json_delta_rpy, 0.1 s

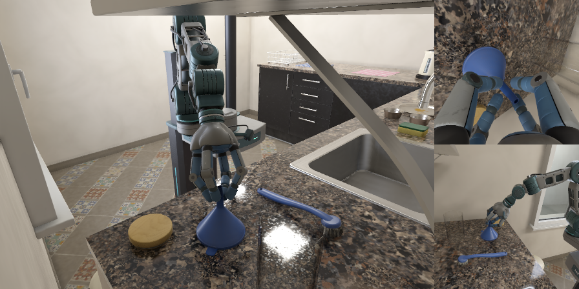R 527 -398 104, 49 -29 -82, 39 -77 51, 26, tips 0 -23 157, 23 0 157, 0 23 157, -22 0 157. Camera 927 -721 450, -71 57 -40, 63 77 -3

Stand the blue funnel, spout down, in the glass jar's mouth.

{"arm": {"grip": 0.11, "thumb": {"thumb_x": 0.0, "thumb_y": 1.8, "thumb_z": -0.2}, "index": {"index_x": -1.5, "index_y": 0.0, "index_z": -0.1}, "middle": {"middle_x": 0.0, "middle_y": -1.5, "middle_z": -0.1}, "ring": {"ring_x": 1.5, "ring_y": 0.0, "ring_z": 0.0}}}
